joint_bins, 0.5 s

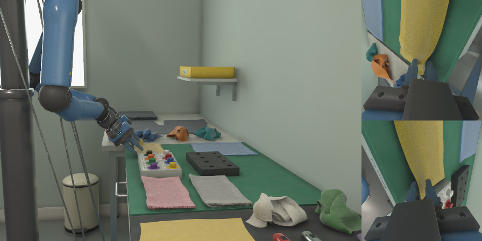R joints -62 -19 100 -42 -68 -12, 338 -29 830, 68 -6 -73, 73 -6 68, 20. L joints -21 -33 109 -19 -35 -63, 354 157 830, 68 -6 -73, -73 6 -68, 20. Torso joints 769. Base. Camera 116 -1472 1181, 27 95 -15, 96 -27 1

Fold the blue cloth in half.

128 126 140 141 118 118 53 128 125 139 137 112 120 56 128 128 128 128
